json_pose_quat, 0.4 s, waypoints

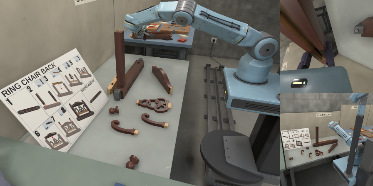R 691 -197 202, -22 -72 -66, 12 65 -75, 35. Base. Camera 386 1045 573, 22 -82 -53, -96 -27 1
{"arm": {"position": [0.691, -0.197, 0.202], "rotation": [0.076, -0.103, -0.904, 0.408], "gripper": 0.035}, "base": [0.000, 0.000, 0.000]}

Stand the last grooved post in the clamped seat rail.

{"arm": {"position": [0.704, -0.182, 0.200], "rotation": [0.167, 0.145, -0.869, 0.442], "gripper": 0.026}}
